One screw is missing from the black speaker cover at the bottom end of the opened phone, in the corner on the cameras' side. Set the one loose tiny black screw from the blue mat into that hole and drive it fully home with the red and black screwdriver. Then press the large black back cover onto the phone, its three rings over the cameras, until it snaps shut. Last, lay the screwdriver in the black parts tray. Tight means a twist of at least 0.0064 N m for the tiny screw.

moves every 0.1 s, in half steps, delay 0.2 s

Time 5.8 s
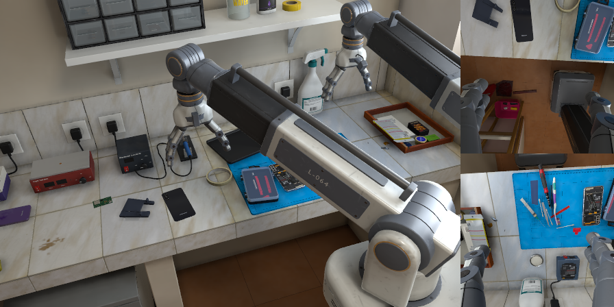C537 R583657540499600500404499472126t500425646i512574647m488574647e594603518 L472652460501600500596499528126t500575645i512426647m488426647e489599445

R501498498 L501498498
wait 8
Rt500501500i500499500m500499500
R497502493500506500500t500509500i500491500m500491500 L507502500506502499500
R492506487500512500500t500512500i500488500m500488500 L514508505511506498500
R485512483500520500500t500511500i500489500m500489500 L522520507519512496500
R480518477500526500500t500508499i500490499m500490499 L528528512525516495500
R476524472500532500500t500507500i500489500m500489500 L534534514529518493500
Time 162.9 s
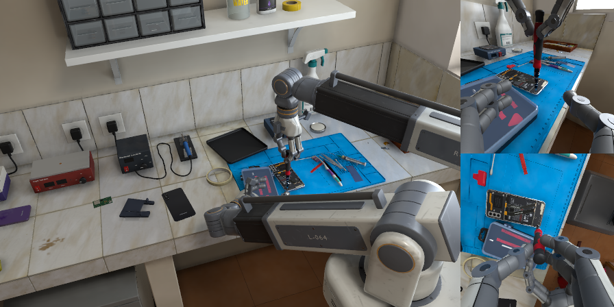C537 R531688501500600500556500417006t500487645i512512646m488509646e551629484 L521708486565521573575500433069t500544645i512458647m488457647e499683428

hold
hold
R503502499500548500500
R503502499500598500500
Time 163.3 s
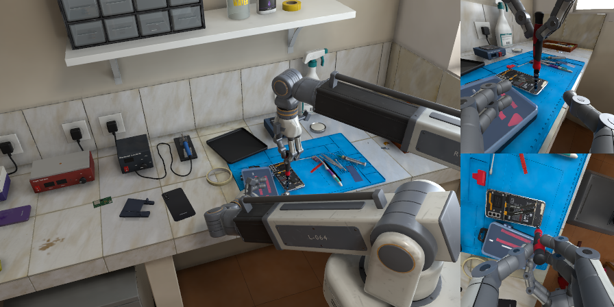C537 R531688501500600500556500417006t500487645i512512646m488509646e551629484 L521708486565521573575500434069t500544645i512458647m488457647e499683428

R504502501500620500500
R504502501502622501500
R504502501502622501500
R503502499500622500500
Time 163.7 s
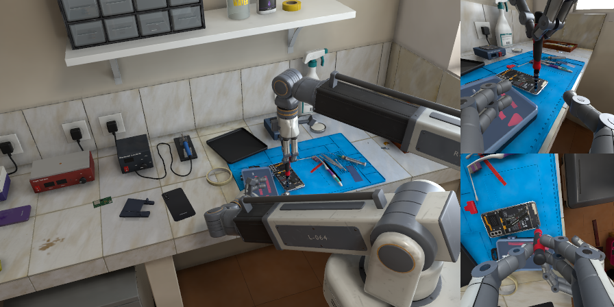C537 R532688501500600500505500400006t500487645i512511646m488510646e551629485 L521708486565521573575500434069t500544645i512458647m488457647e499683428

R504502498500622500500
R504502498500622500500
R504500498502622501500
R504502498500622500500
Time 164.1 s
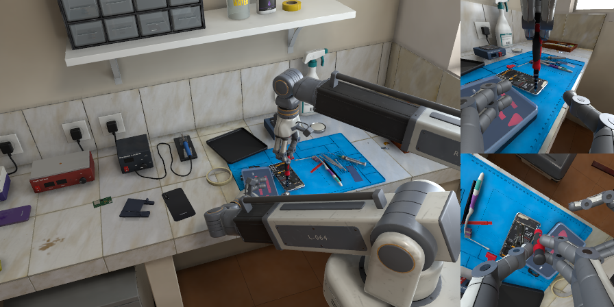C537 R532688501500600500426500432006t500487645i512511646m488510646e551629485 L521708486565521573575500434069t500544645i512458647m488457647e499683428

R502502497500622500500
R502502497500622500500
R502502497502622501500
R502502497500622500500i500492497m500496499
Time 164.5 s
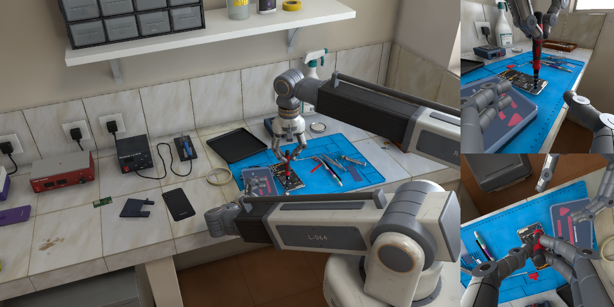C537 R532688501500600500401500513006t500487645i512511646m488510646e552629485 L521708486565521573575500434069t500544645i512458647m488457647e499683428

R501502496500622500500
R499502497501622498500
R499502497501622498500
R499502497502614501500
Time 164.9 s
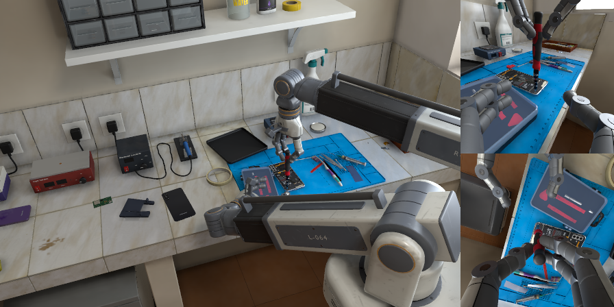C537 R532688500500600500447500585006t500487645i512511646m488510647e552629484 L521708486565521573575500433069t500544645i512458647m488457647e499683428

R501502498502574501500
R501502498500530500500
hold
hold
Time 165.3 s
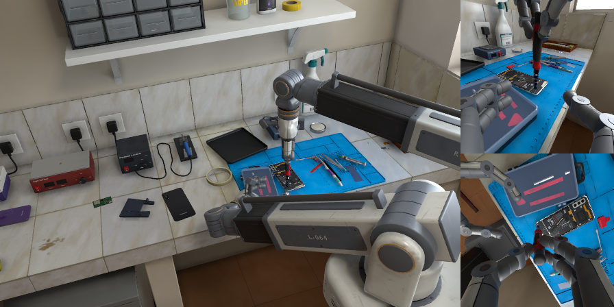C537 R532688500500600500518500598006t500487645i512511646m488510647e551629484 L521708486565521573575500433069t500544645i512458647m488457647e499683428

hold
hold
Li500499500
Lt500505502i500495501m500495501
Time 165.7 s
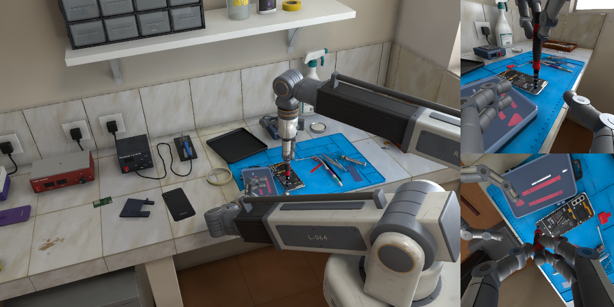C537 R532688500500600500520500598006t500487645i512511646m488510647e551629484 L521708486565521573575500434069t500544645i512458647m488457647e499683428

Lt500515503i500485502m500485502
Lt500523502i500479502m500479502
Lt500525499i500474499m500474499
hold
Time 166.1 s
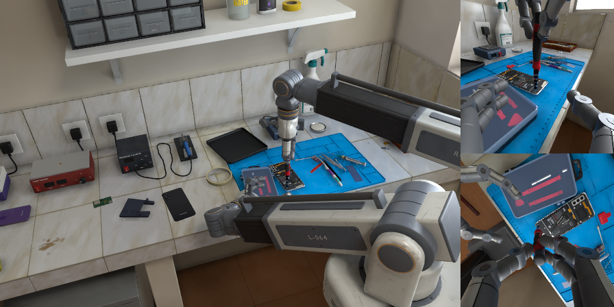C537 R532688500500600500520500598006t500487645i512511646m488510647e551629484 L521708486565521573575500434088t500553648i512449648m488448649e499683428

Lt500509498
hold
hold
R503490499
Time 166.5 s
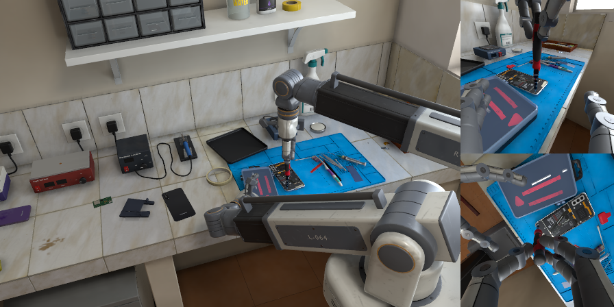C537 R532688500500600500520500598006t500487645i512511646m488510647e551629484 L521708486565521573575500434126t500574646i512427647m488427647e499683428

R504480501 Lt500496500i500504500m500504500
R513464506500502500500t500507497i500493497m500496499 L494494498502502508500t500488500i500511500m500511500
R526452515500504500500t500505498i500494498m500497499 L482490498502504518500i500511499
R552458533500508500500 L468486498504508534500t500490499i500510499m500509499
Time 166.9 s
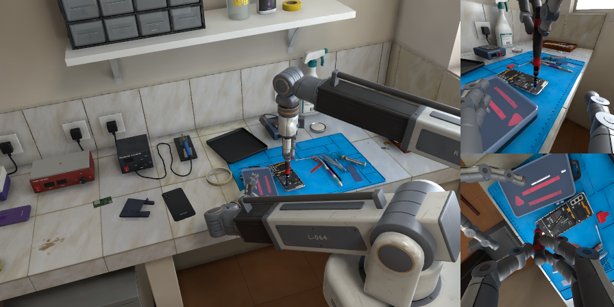C537 R532686500500600500521500598006t500487645i512511646m488510647e551628484 L520708486565521573575500433126t500573646i512429647m488429647e499683428

R577472550500512500500 L455482499505514547500t500493499i500510499m500509499
R591478559500514500500 L445480499505518554500t500494499i500512500m500510499
R592478560500516500500 L442480497505520557500t500494500i500510500m500511500
R591478559500516500500 L442480497505524557500t500494500i500506500m500505500
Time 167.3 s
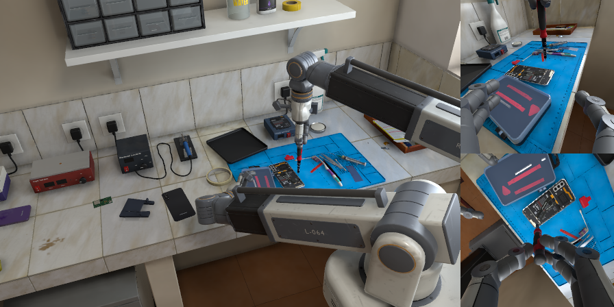C537 R544679508500600500527500596007t500487645i512512647m488510647e560622489 L513705485563536569566522428100t500560646i512443646m488443647e494676430

R592478557500514500500 L441482499505526557500t500493500i500503500m500505500
R591478559500514500500 L441484499504530555500t500501500i500503500
R589480558500514500500 L441486499500532553500t500494501i500509500m500509500
R586480555501514498500 L442488500499534552500t500497500i500501500m500501500
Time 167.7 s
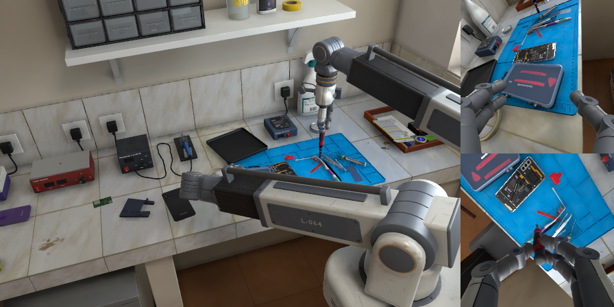C537 R564674521500600500538501593007t500487645i512512647m488510647e577618500 L499703485554559560538547420085t500553645i512451646m488450647e487662434

R579482551501512498500 L442492500497536551500t500495500i500502500m500503500
R561486539501510498500 L442494500495540550500i500496500m500497500
R542490524500506500500 L441496499495542547500
R520492509 L442500497493544543500
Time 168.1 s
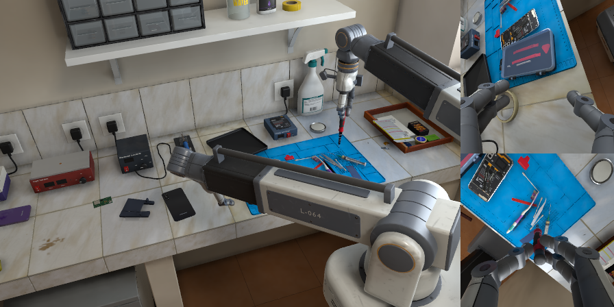C537 R581671533500600500546500589007t500487645i512512647m488510647e591615510 L486702484542578546497552415078t500549646i512455646m488454647e481652440

L442502497491546542500
L442506500489546541500
L442506500486548539500
R501498498 L442508500484550535500
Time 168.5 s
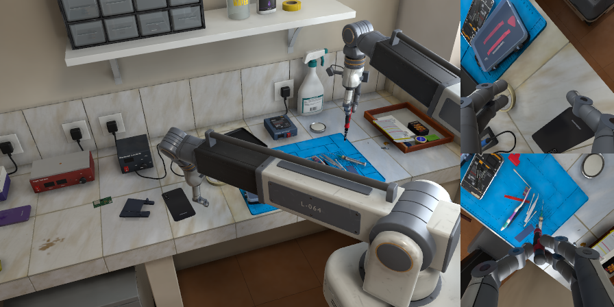C537 R584670535500600500548500588007t500487645i512512647m488510647e596614513 L473703484528591530454540421079t500549646i512452646m488452647e476646449

L445510499482550534500
L448512499481548531500
L451512498480542525500
L462508499485532519500
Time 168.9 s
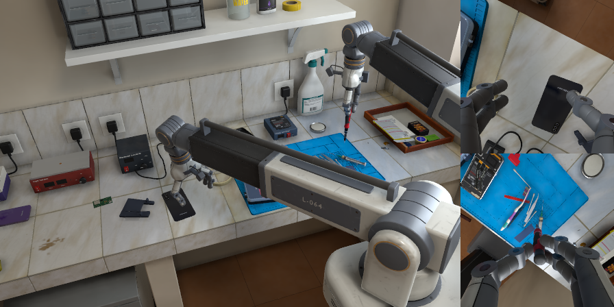C537 R584670535500600500548500588007t500487645i512512647m488510647e596614513 L460706483511599511421515441079t500549646i512452646m488452647e473644459

L477504499491522513500
hold
L498498499499502502500
hold
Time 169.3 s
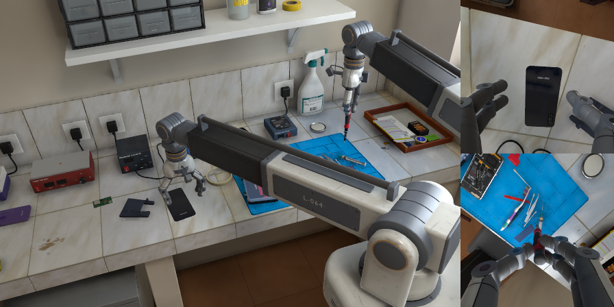C537 R584670535500600500548500588007t500487645i512512647m488510647e596614513 L453708483500600500409500459079t500549646i512452646m488452647e471645466

L501498498500500500500
Li500501500
L499506497t500493500i500505500m500505500
L496516499t500497500i500503500m500503500
L490532500t500492500i500506500m500507500
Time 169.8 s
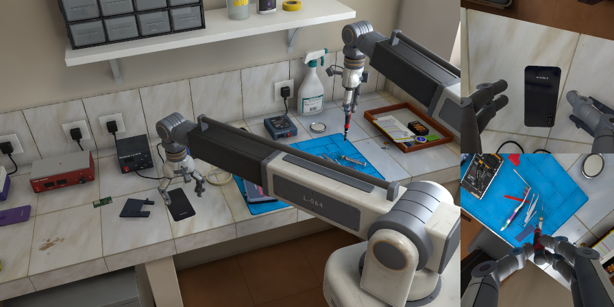C537 R584670535500600500548500588007t500487645i512512647m488510647e596614513 L453708483500600500409500459079t500549646i512452646m488452647e471645466

L486540500t500501500i500500501m500501500
L489540498i500499500m500499500
L496532499
L500526500
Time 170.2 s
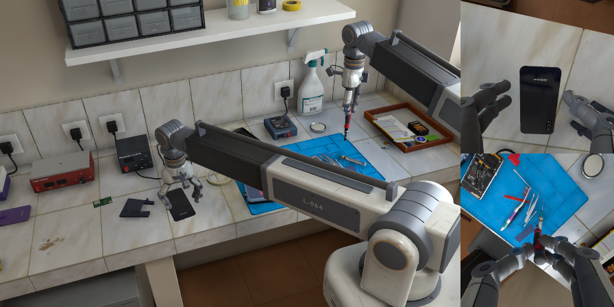C537 R584670535500600500548500588007t500487645i512512647m488510647e596614513 L451713483500600500409500459069t500543646i512457646m488457647e469651467

L501520498
L502510497
hold
hold
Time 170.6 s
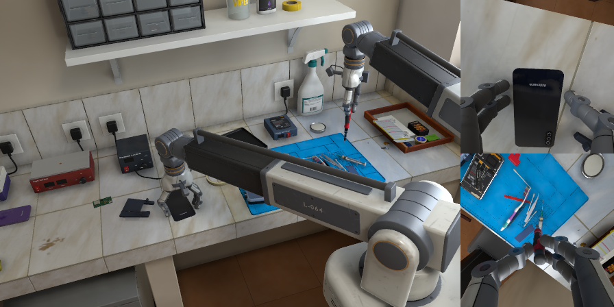C537 R584670535500600500548500588007t500487645i512512647m488510647e596614513 L450720483500600500409500459073t500545646i512455646m488455646e468656467

Lt500499500i500502500m500502500
Lt500494500i500506500m500505500
Lt500490499i500509500m500509500
Lt500488499i500511499m500510499
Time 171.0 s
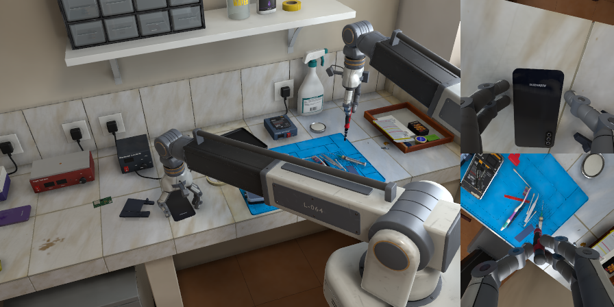C537 R584670535500600500548500588007t500487645i512512647m488510647e596614513 L450721483501600501409501458073t500546646i512455646m488455646e468656467

L501508498m500509499
L500510500i500506499
L501514498t500496499i500504499m500504499
L501516498i500503499m500503499
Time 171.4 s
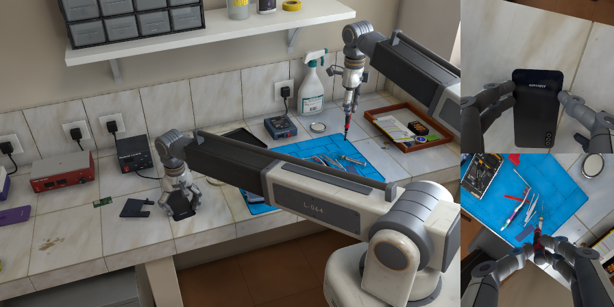C537 R584670535500600500548500588007t500487645i512512647m488510647e596614513 L450721483500600500409500459056t500536645i512464645m488463645e468656467

L501518498t500496499
L501520498
hold
Lt500495499i500503499m500503499
L501516498
L501510498
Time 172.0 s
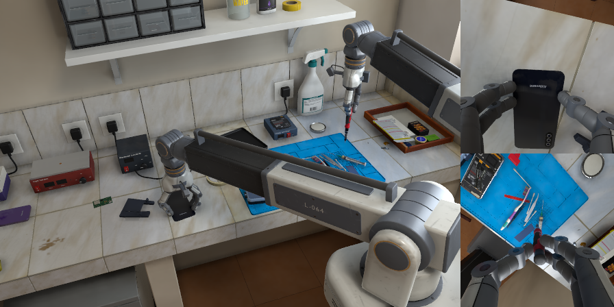C537 R585670535500600500548500588007t500487645i512512647m488510647e596614513 L450721483499600500409500459055t500536644i512464643m488464644e468657467

L503500499
L503488499t500496498i500502499m500502499
L503476499
L503462499
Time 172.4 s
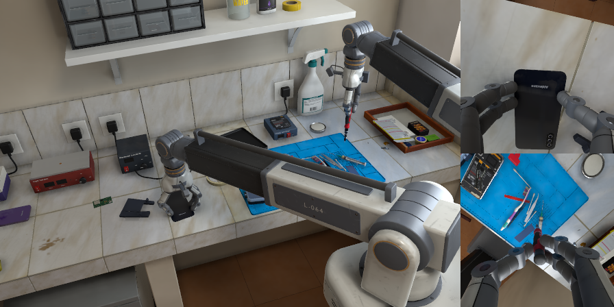C537 R584670535500600500548500588007t500487645i512512647m488510647e596614513 L450721483499600500409499459052t500535643i512466643m488466643e469657467

L501466498i500502499m500502499
L501482498
hold
hold
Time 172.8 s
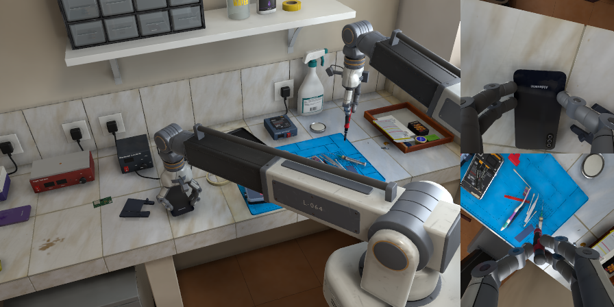C537 R584670535500600500548500588007t500487645i512512647m488510647e596614513 L450716483500600500409500459052t500535642i512466642m488466642e469652467

L504480501
L515466503i500503499m500503499
L544462513
L575466524500502500500
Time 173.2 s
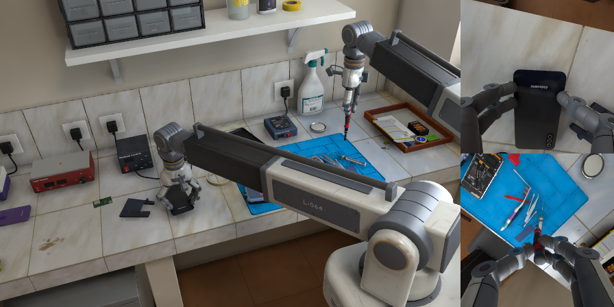C537 R584670535500600500548500588007t500487645i512512647m488510647e596614513 L450714484500600500409500459052t500535642i512466642m488466642e469651467

L597472532
L606478533500504500500t500496499
L607484534
L606488536500504500500
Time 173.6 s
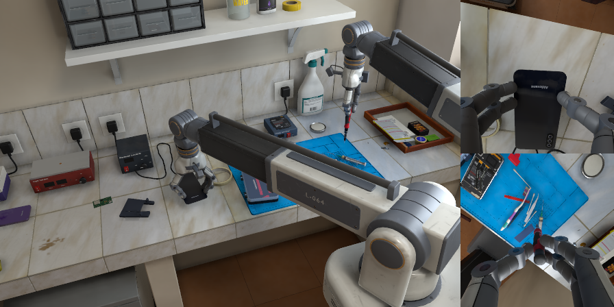C537 R584670535500600500548500588007t500487645i512512647m488510647e596614513 L463708488500600500409500460052t500535642i512466641m488466642e481645470

L606492536
L608494537501502498500
L608496537501504498500
L606500536
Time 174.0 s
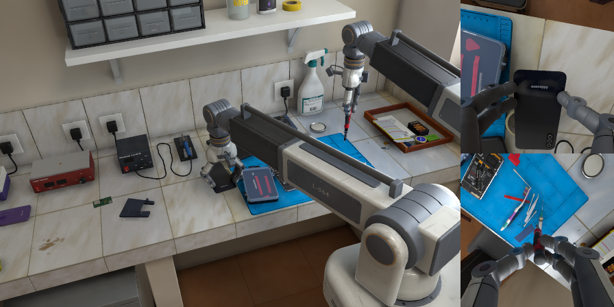C537 R584670535500600500548500588007t500487645i512512647m488510647e595614513 L486706496499600500408499462052t500535642i512466641m488466642e501643476

L607506534
L607508534501504498500
L606512536
L605514535500504500500
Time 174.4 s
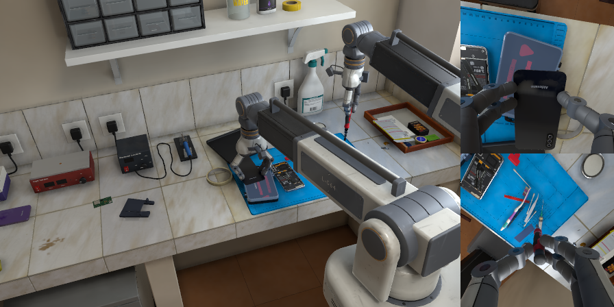C537 R584670535500600500548500588007t500487645i512512647m488510647e596614513 L509706504500600500407500464052t500535642i512466641m488466642e520643482

L595516531
L581516526501502498500
L550524515
L519528503
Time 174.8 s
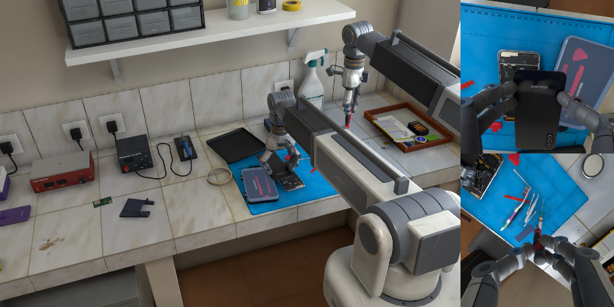C537 R584670535500600500548500588007t500487645i512512647m488510647e595614513 L530710511499600500406499466052t500535642i512466641m488466642e538646488

L503518499
hold
hold
hold
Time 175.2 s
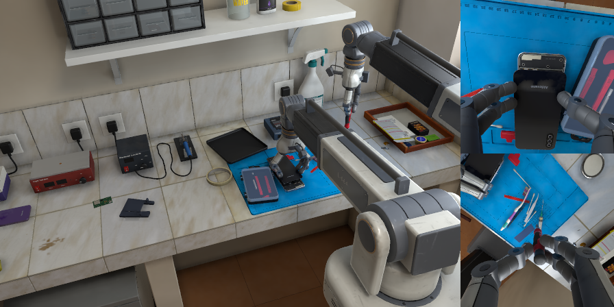C537 R584670535500600500548500588007t500487645i512512647m488510647e596614513 L537715514500600500406500467052t500535642i512466641m488466642e543651490

hold
hold
L499498497
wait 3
L502500489
L505502479
R501496498 L508504474
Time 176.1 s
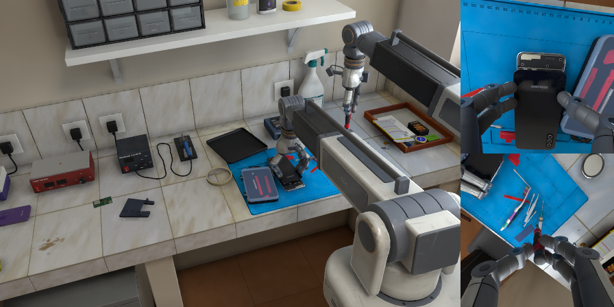C537 R584670535500600500548500588007t500487645i512512647m488510647e596614513 L536715514500600500406500467052t500535642i512466641m488466642e542651489

L508506474
L505508482
L503508492
L501508498
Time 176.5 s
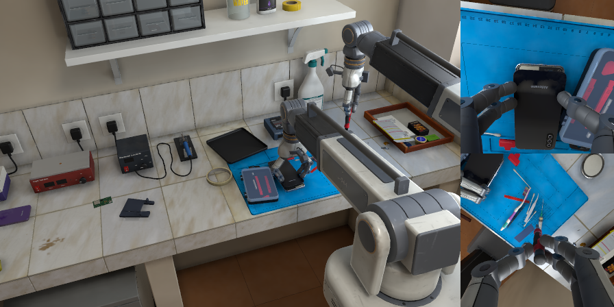C537 R584670535500600500548500588007t500487645i512512647m488510647e596614513 L538717509500600500406500467052t500535642i512466641m488466642e544652485

L500508500
Lm500503499
hold
Li500503499
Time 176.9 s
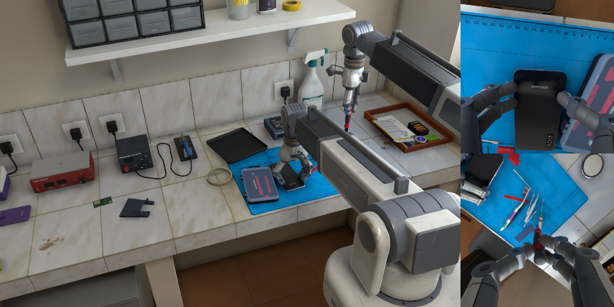C537 R584670535500600500548500588007t500487645i512512647m488510647e596614513 L538719509500600500406500467052t500535641i512466641m488466641e544654484

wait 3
L501498498t500497499i500502499m500502499
L501494498t500499500i500501500m500501500
L501490498t500501501i500499501m500499501
L501486498t500502504i500498504m500498504
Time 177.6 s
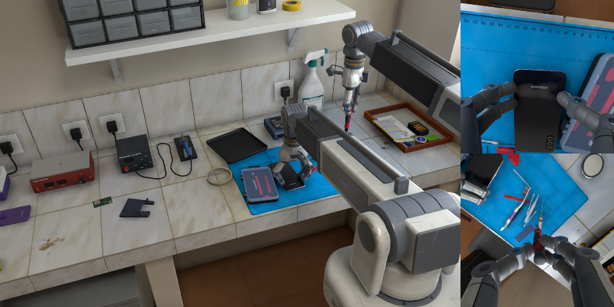C537 R584670535500600500548500588007t500487645i512512647m488510647e596614513 L538719509500600500406500467052t500535641i512466641m488466641e544654484

L501480498t500503504i500496506m500497506
L500474500t500503498i500498496m500498496
L495470511t500498491i500507486m500506486
L489470527t500495485i500507486
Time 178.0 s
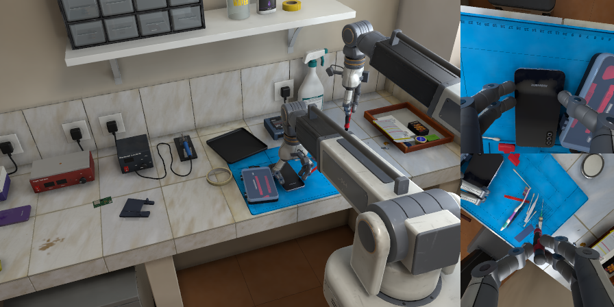C537 R584670535500600500548500588007t500487645i512512647m488510647e596614513 L538717509500600500406500467057t500537644i512463644m488463645e544652484

L488478535t500493488i500508491m500508491
L489486534t500494493i500509497m500509497
L493494517i500512499m500512499
Lt500497500i500512500m500512500
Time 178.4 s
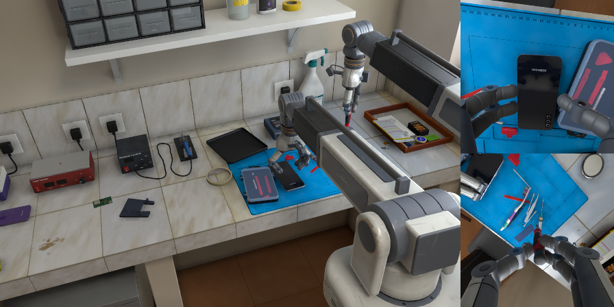C537 R584670535500600500548500588007t500487645i512512647m488510647e596614513 L536711513500600500406500467045t500533632i512470631m488470631e542648489

L501498498t500495500i500505500m500505500
Lt500489500i500505500m500505500
Lt500498499i500501499m500501499
Lt500498499i500503499m500503499
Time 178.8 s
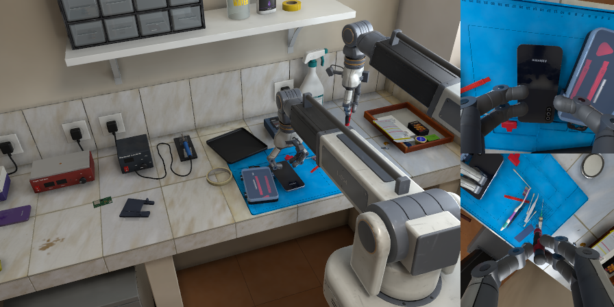C537 R584670535500600500548500588007t500487645i512512647m488510647e596614513 L535711516500600500406500466028t500527630i512482631m488482631e541647492

Lt500497500i500502500m500502500
Lt500495501
Lt500494501
L501498498t500499500
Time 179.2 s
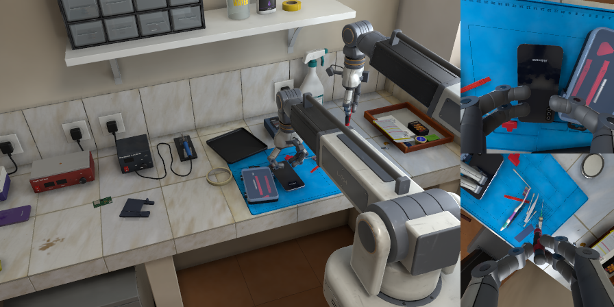C537 R584670535500600500548500588007t500487645i512512647m488510647e596614513 L535711516500600500406500467020t500522629i512485630m488485630e541647492

L499518502t500499500
L498544506t500499499i500501500m500501500
L498546506t500498500i500500501m500501500
L499532502t500498500i500500501m500500501
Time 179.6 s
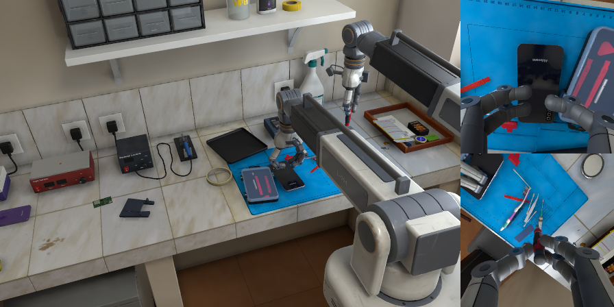C537 R584670535500600500548500588007t500487645i512512647m488510647e596614513 L535713516500600500406500467015t500518630i512485630m488485630e541649492

L501522498i500499500m500499500
L501518498i500500499
L501518498
L499520497
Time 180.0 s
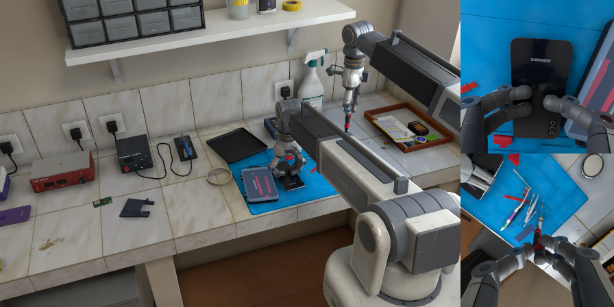C537 R584670535500600500548500588007t500487645i512512647m488510647e596614513 L535721517500600500406500466013t500516629i512485631m488486631e541656493

L499524497i500500501m500500501
L499530497t500500501
L499534497t500498501i500501501m500501501
L499538497t500496500i500502501m500503501
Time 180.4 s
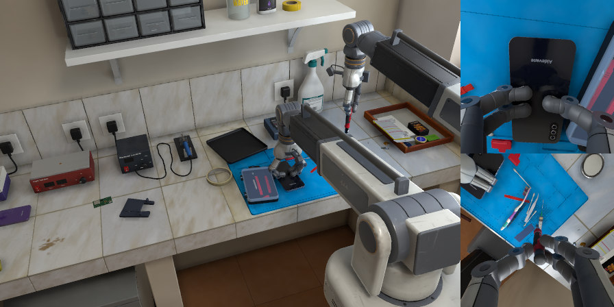C537 R585670535500600500548500588007t500487645i512512647m488510647e596614513 L535722517500600501406500467012t500515627i512486628m488486629e541657493

L498538496i500502501m500503501
Li500501503
hold
Lm500499504
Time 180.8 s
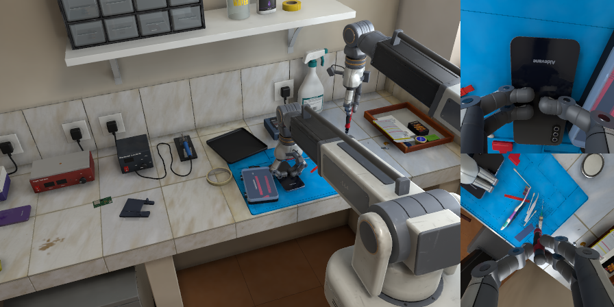C537 R585670535500600500548500588007t500487645i512512647m488510647e596614513 L535723518500600501406501467004t500510624i512489625m488489625e541658493

L498522496
L498508496t500502504m500498505
L498494496t500503504i500498505
L498480496t500504504i500497504m500497504
L499462494i500497503m500497503
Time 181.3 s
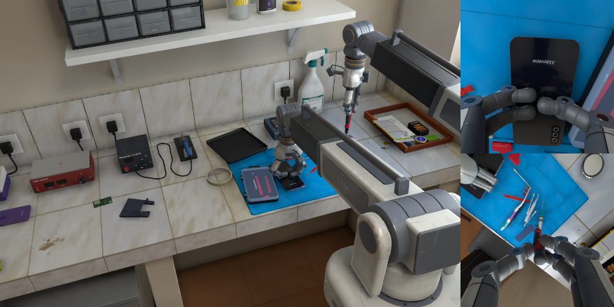C537 R585670535500600500548500588007t500487645i512512647m488510647e596614513 L535723517500600501406501467001t500509624i512491625m488491625e541658493

L502448494t500504502i500496502m500496502
L503450492
L503456492i500498501
L501472496t500501501
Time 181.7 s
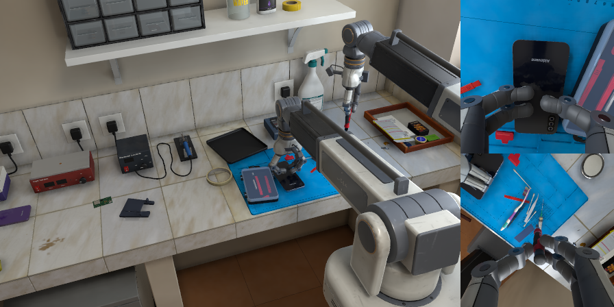C537 R584670535500600500548500588007t500487645i512512647m488510647e596614513 L535718517500600500406500466007t500512628i512488629m488488629e541652493

L501486498
L501496498
hold
hold
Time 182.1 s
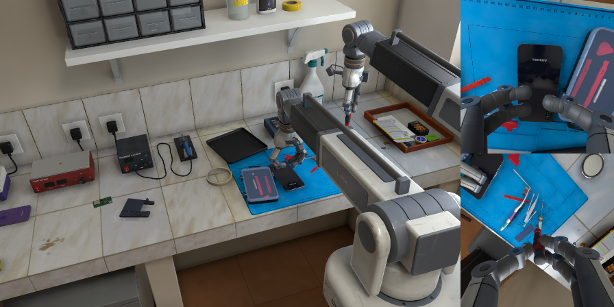C537 R584670535500600500548500588007t500487645i512512647m488510647e596614513 L535711516500600500406500467012t500515629i512486630m488486630e541647492

hold
L494486494
L485472487
L468452476
R499498497502502501500 L453440466t500504500i500496500m500496500
